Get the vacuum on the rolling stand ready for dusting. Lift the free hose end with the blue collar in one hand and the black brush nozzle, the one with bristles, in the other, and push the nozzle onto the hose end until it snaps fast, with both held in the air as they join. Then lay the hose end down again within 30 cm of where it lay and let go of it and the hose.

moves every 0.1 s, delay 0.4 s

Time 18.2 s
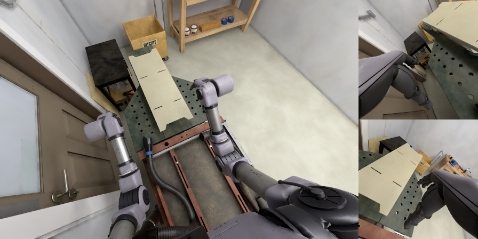C567 R524650350500600500460500592096t515488623i526605624m505606625r484606622l460602603e550645263 L407676318500600500540500408096t515512623i526395624m505394625r484394622l460398603e457642227

hold
B502499495
B506497482
B511493465
B516490449
B520487438
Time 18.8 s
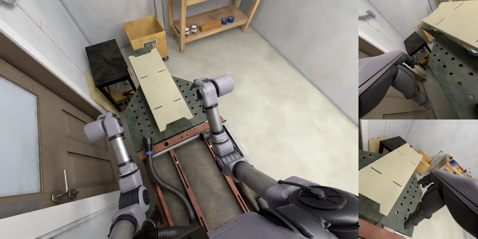C567 R525650350500600500460500592096t515488623i526605624m505606625r484606622l460602603e551645263 L407676318500600500540500408096t515512623i526395624m505394625r484394622l460398603e457642228

B522486431
B522486430
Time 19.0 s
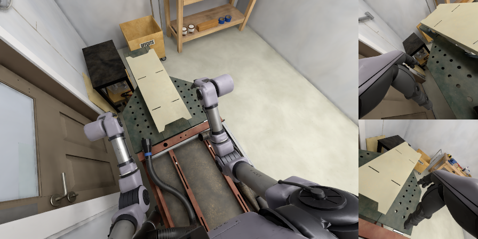C567 R529650351500600500463500593096t515488623i526605624m505606625r484606622l460602603e553645264 L411676322500600500537500407096t515512623i526395624m505394625r484394622l460398603e458642231

B520488437
B517490446
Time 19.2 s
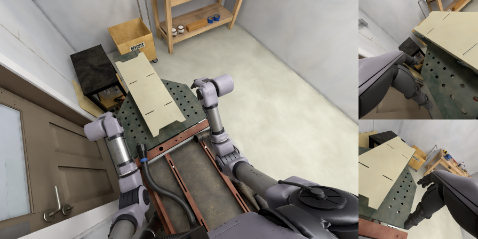C567 R530646355500600500464500593096t515488623i526605624m505606625r484606622l460602603e553641267 L412671327500600500537500407096t515512623i526395624m505394625r484394622l460398603e458637235

B512493462
B507496479
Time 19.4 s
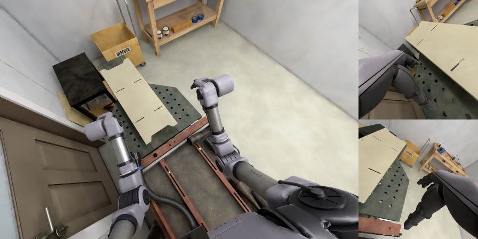C566 R532650357500600500465500594096t515488623i526605624m505606625r484606622l460602603e553646269 L413676331500600500535500406096t515512623i526395624m505394625r484394622l460398603e458642238

hold
hold
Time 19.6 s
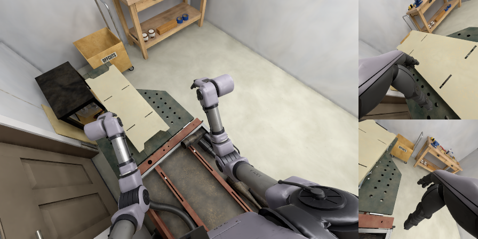C567 R534651352500600500464500593096t515488623i526605624m505606625r484606622l460602603e557646264 L416677324500600500537500407096t515512623i526395624m505394625r484394622l460398603e462643232

hold
hold
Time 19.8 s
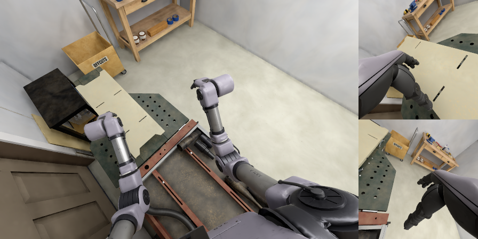C566 R527648353500600500461500592096t515488623i526605624m505606625r484606622l460602603e552644266 L409674322500600500539500408096t515512623i526395624m505394625r484394622l460398603e458640231

hold
hold
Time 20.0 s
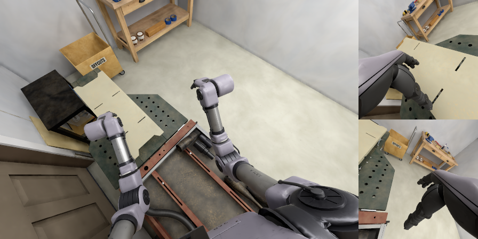C568 R526652349500600500460500592096t515488623i526605624m505606625r484606622l460602603e553648262 L409678316500600500540500409096t515512623i526395624m505394625r484394622l460398603e459644226

hold
R500502498 L500500499500502500500
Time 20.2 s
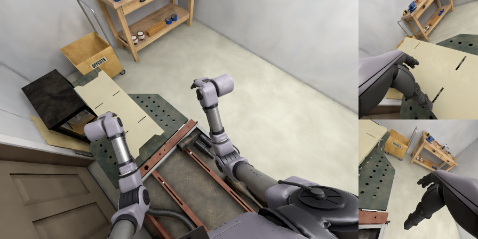C568 R527652349500600500460500592096t515488623i526605624m505606625r484606622l460602603e553648262 L410678316500600500540500408096t515512623i526395624m505394625r484394622l460398603e459644226

R500504496500499501500t500501500r500499500 L500501498500504501500r500501500l500501500
R499508494500499502500i500499500m500499500 L500502495500507501500t500499500i500501500m500501500
R500510491501499502500m500498500r500499500l500499501 L501503493501510501500m500502500r500502500l500501500
R499514488501498503500r500499500 L501503489501513501500t500491502i500505501m500504500
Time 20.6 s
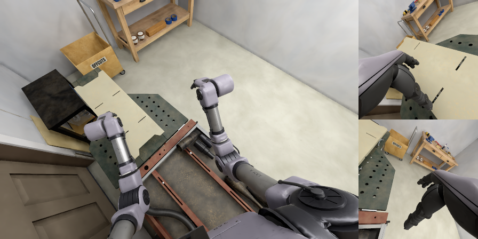C568 R527652349500600500460500592096t515488623i526605624m505606625r484606622l460602603e553648262 L410678316500600500540500408096t515512623i526395624m505394625r484394622l460398603e459644226

R499518485501497504500t500501501i500499501m500498500r500498500l500498501 L501504485501515501500t500499501i500501501m500502500r500502500l501503502
R499521483501497505500 L502505481502515501500r500501500
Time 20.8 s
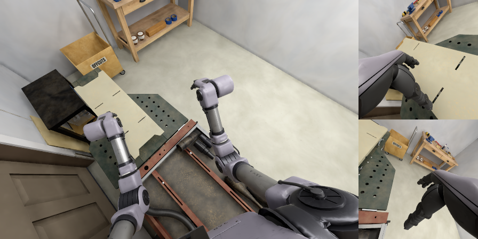C568 R526653348499600500459500591096t515489623i526605624m505606625r484606622l460602603e554649260 L409678316499600500537500407096t515512623i526395624m505394625r484394622l460399604e458644225

R499523481501497505500t500503501i500497501m500498500r500498500l500499501 L503506478502516501500t500502500i500500501m500501500r500501500
R499524480501497505500m500498500 L503507473501517501500r500501500l500499500
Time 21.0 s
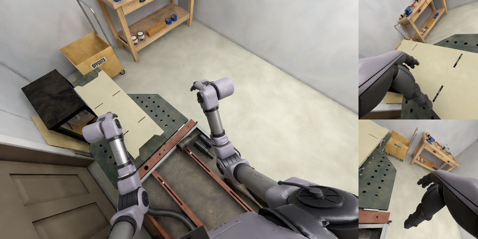C568 R526656346498600501459498591096t515489623i526604625m505605625r484605622l460601604e555650256 L410678314498600501529501404096t515511623i526396625m505395625r484395622l461399603e457646223

R498525480501496506500t500503501i500498500r500499500l500501500 L502507470501517501500t500498500i500502500r500502500l499497499
R498526479501496506500t500504501i500498500r500498500l500499500 L502508466501517500500t500493501i500501500m500501500r500501500l500499500
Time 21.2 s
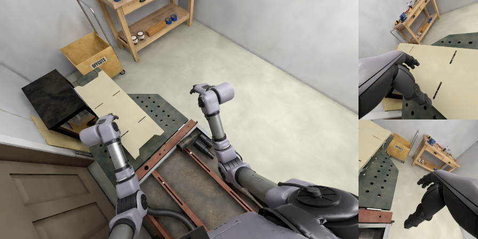C568 R526659343494600501457496590096t515489623i526604625m505604625r484604622l461600604e558652251 L410679311498600502518502402096t515508624i526397625m505397625r484397622l461401604e456648218

R499526478501496506500t500512502i500494501m500497500r500497500l500498501 L502508464501516500500t500499500i500497499m500501500r500501500
R498526478501496506500t500501500i500499500l500499500 L501509461501517500500t500499500r500501500l500502501
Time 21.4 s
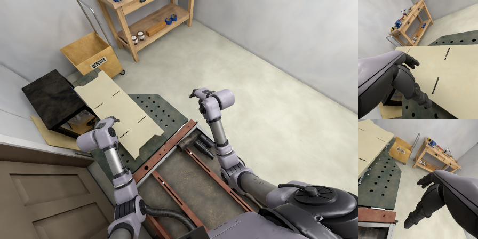C568 R526665339491600502455494589096t515491624i526602625m505603625r484603622l461600604e561653245 L411681306497600504506504400096t515509624i526397625m505397625r484397622l461402605e454650213

R499526479501496506500t500509501i500494501m500496500r500498500l500498501 L501509459501517500500t500502500i500495499m500502500r500502500
R498525479501497506500t500495498i500501499m500499500l500502499 L502510458501517501500t500500501i500498499m500501500
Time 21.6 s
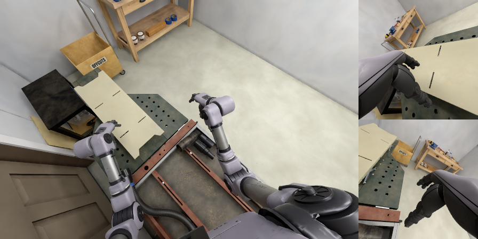C568 R525670335487599502452492588094t515493624i525601626m505602625r484602622l461600605e564654239 L411682300497600505494505400093t515508624i525401626m505398625r484398622l461400604e451652206

R499525479501497506500t500503500i500498500m500498500r500497500l500500501 L503510458500517501500t500494501i500501500m500502500l500501500
R499526479501496506500t500517501i499491501m500494500r500498500l501497501 L503510458500517500500t500499500i500499500
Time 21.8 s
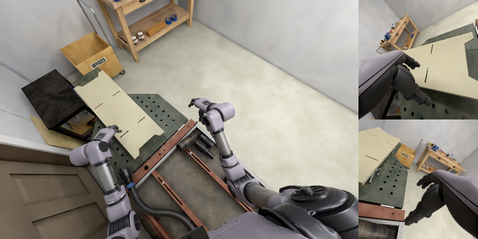C568 R524675330482598503450489586085t515499626i525598626m505601625r484600622l461598605e568655233 L411684292497600506482505402090t515505625i525401627m505398625r484398622l461402605e447653197

R499526479501496505500t500499499i500499500m500497500r500498500l500501500 L503509457499517500500t500499499i500502500m500502500r500501500
R498526479501496505500t500502500i500499500r500498500l500501500 L505510457499517500500t500496501i500504501m500502500
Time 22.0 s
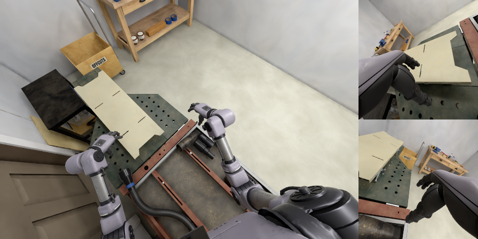C568 R524681326478598503448486585081t515501626i525596626m505599625r485599622l461598605e570655228 L412686283497600507469506405092t515506625i525399626m505399625r484400622l461402606e443653187

R498526479501497506500t500489498i500505499m500499500r500499500l500499501 L506511460499517499500t500481502i499511502m500506500r500502500l499498499
R499525480501497506500t500499500i500501500r500498500 L507512463499517499500t500503499i500500499m500501500
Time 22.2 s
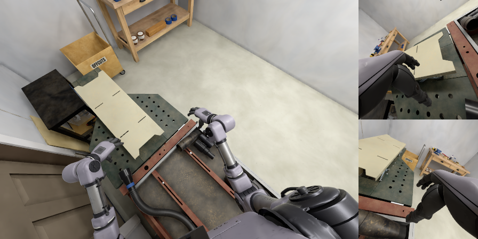C568 R524686321474597503447483583082t515500625i525596626m505598625r485598622l461599605e573654223 L413688275497600508458506409089t515504625i525399626m505400625r484400622l462404606e438652178

R499524481501497505500t500508500i500497500m500496500r500497500l501496502 L508514464499517499500t500502499i500499499m500501500r500502500l500498499
R499522483501497505500t500500499i500499499m500499500l500500501 L510517467499516499500t501489499i500505500m500505500
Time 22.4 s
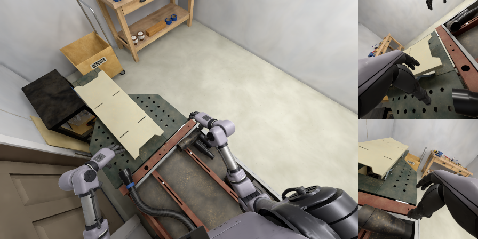C568 R523691317470595503445481582073t515506626i525592626m505595625r485597622l462596606e575654218 L413690266497600508447505415088t515503625i525400626m505401625r484400622l462406607e433649169

R499520484501497504500t500504500i500498500m500498500l500499500 L511519471500515500500t500503499i500500499m500501500r500502500l500499499
R499516487501497504500t500495499i500501499m500501500l500499500 L513520477500514500500t500501500i500501500m500501500
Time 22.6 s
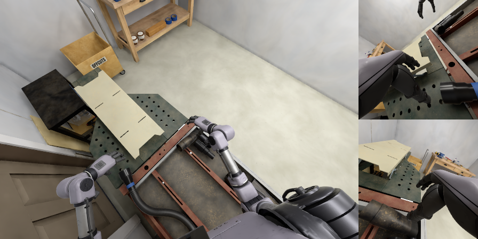C568 R523696313466594503444478580078t515502625i525594626m505594625r485596622l462595607e577653215 L415692258499600508437505422074t515494627i525406627m505404625r485401622l462407607e430646162

R499512489l500501500 L512519482500512500500t500510498i500497499m500498500
R500508494500499502500 L510514489500508499500r500501500
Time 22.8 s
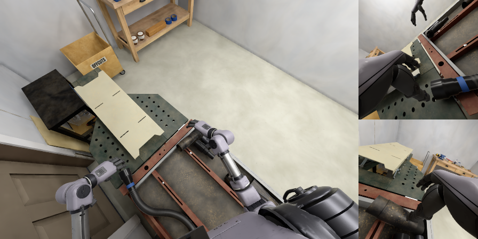C568 R522701309463593503443475579071t515506625i525592626m505592625r485594622l462592608e579652212 L417695250500600507428505431081t515499626i525403626m505404625r485402622l462407608e428643157

R499506496500499502500t500498500 L506509494500505500500t500503499
L503505497
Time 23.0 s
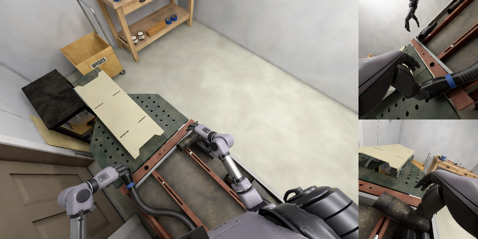C568 R522705306460592503442473577072t515505625i525592626m505592625r485593622l463590609e580651211 L419699244500600507421505439073t515495626i525407626m505406625r485403622l463408608e429643154

L501502499500501500500
hold
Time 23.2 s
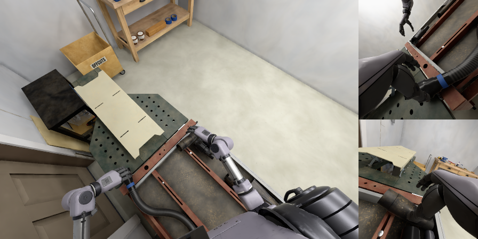C568 R522707304459591503442472576075t515502624i525592625m505593625r485593622l463589609e581651210 L422703241501600508416505446079t515499625i525405626m505406625r485404622l463409608e431644154

hold
hold
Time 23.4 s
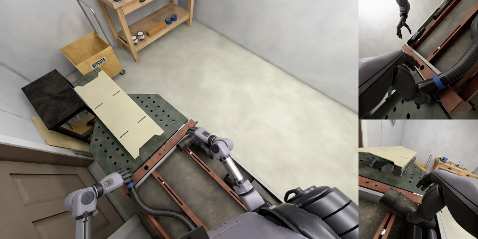C568 R521709303457590502442471576077t515501624i525593625m505593625r485593622l463591608e581651210 L423704240501600508415505448081t515501624i525405625m505405625r485404622l463409608e432644154

R499505499500501500500 L500505501
R496510497 L500512501
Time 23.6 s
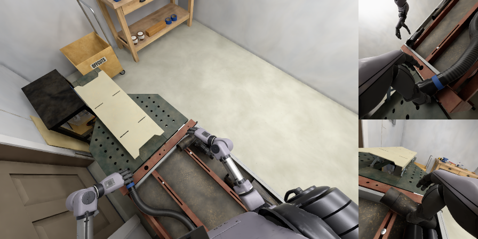C568 R521709303457590502442471576077t515501624i525593625m505593625r485593622l463591608e581651210 L423705240502600508414505448081t515501624i525405625m505405625r485404622l463409608e432644154

R493518496500502500500 L500521502499501500500
R491524497500503500500 L500527502
